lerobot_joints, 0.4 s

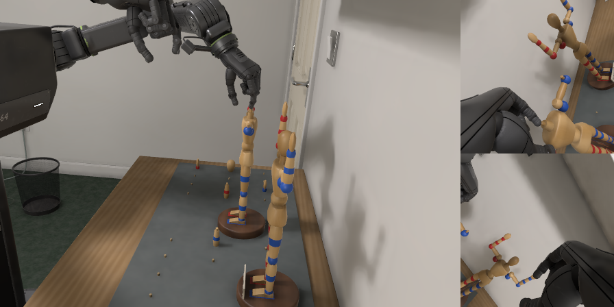R joints 145 45 -116 112 77 -65 52, 536 -170 456, 38 -18 -91, 91 25 33, 18, tips 13 18 105, 13 61 105, 5 36 62, -9 34 55, -18 33 50. L joints 111 28 -100 83 80 -65 33, 628 83 324, 9 15 -99, -91 41 -3, 18, tips 13 -18 105, 12 -59 105, 6 -36 62, -8 -33 56, -18 -33 50. Torso joints 670. Base. Camera 769 -742 538, -18 91 -38, 97 22 6
{"right_j1.pos": 145.0, "right_j2.pos": 45.3, "right_j3.pos": -115.8, "right_j4.pos": 112.1, "right_j5.pos": 76.6, "right_j6.pos": -64.6, "right_j7.pos": 52.5, "right_grip.pos": 22, "right_thumb_x.pos": 12.6, "right_thumb_y.pos": 18.0, "right_thumb_z.pos": 104.7, "right_index_x.pos": 12.9, "right_index_y.pos": 60.8, "right_index_z.pos": 105.4, "right_middle_x.pos": 5.4, "right_middle_y.pos": 36.3, "right_middle_z.pos": 62.2, "right_ring_x.pos": -8.5, "right_ring_y.pos": 34.0, "right_ring_z.pos": 55.3, "right_little_x.pos": -17.9, "right_little_y.pos": 32.8, "right_little_z.pos": 49.9, "left_j1.pos": 111.4, "left_j2.pos": 27.8, "left_j3.pos": -99.7, "left_j4.pos": 83.1, "left_j5.pos": 80.3, "left_j6.pos": -64.6, "left_j7.pos": 32.8, "left_grip.pos": 22, "left_thumb_x.pos": 13.0, "left_thumb_y.pos": -17.7, "left_thumb_z.pos": 104.6, "left_index_x.pos": 12.0, "left_index_y.pos": -59.4, "left_index_z.pos": 105.4, "left_middle_x.pos": 5.6, "left_middle_y.pos": -36.3, "left_middle_z.pos": 62.2, "left_ring_x.pos": -8.2, "left_ring_y.pos": -33.4, "left_ring_z.pos": 55.6, "left_little_x.pos": -17.5, "left_little_y.pos": -32.6, "left_little_z.pos": 50.2, "t1.pos": 669.6, "forward.pos": 0.0, "left.pos": 0.0, "turn_left.pos": 0.0}

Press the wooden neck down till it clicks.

{"right_j1.pos": 144.9, "right_j2.pos": 45.2, "right_j3.pos": -115.8, "right_j4.pos": 111.7, "right_j5.pos": 76.7, "right_j6.pos": -64.6, "right_j7.pos": 52.2, "right_grip.pos": 23, "right_thumb_x.pos": 12.8, "right_thumb_y.pos": 18.0, "right_thumb_z.pos": 104.7, "right_index_x.pos": 12.8, "right_index_y.pos": 60.8, "right_index_z.pos": 105.4, "right_middle_x.pos": 5.4, "right_middle_y.pos": 36.3, "right_middle_z.pos": 62.0, "right_ring_x.pos": -8.6, "right_ring_y.pos": 34.0, "right_ring_z.pos": 55.3, "right_little_x.pos": -17.3, "right_little_y.pos": 32.8, "right_little_z.pos": 49.3, "left_j1.pos": 111.8, "left_j2.pos": 27.2, "left_j3.pos": -99.2, "left_j4.pos": 81.8, "left_j5.pos": 81.9, "left_j6.pos": -66.4, "left_j7.pos": 31.4, "left_grip.pos": 42, "left_thumb_x.pos": 12.8, "left_thumb_y.pos": -8.7, "left_thumb_z.pos": 104.6, "left_index_x.pos": 14.2, "left_index_y.pos": -75.7, "left_index_z.pos": 105.4, "left_middle_x.pos": 5.6, "left_middle_y.pos": -36.3, "left_middle_z.pos": 62.4, "left_ring_x.pos": -8.2, "left_ring_y.pos": -33.4, "left_ring_z.pos": 55.6, "left_little_x.pos": -17.7, "left_little_y.pos": -33.0, "left_little_z.pos": 49.8, "t1.pos": 668.8, "forward.pos": 0.1, "left.pos": 0.0, "turn_left.pos": 0.0}
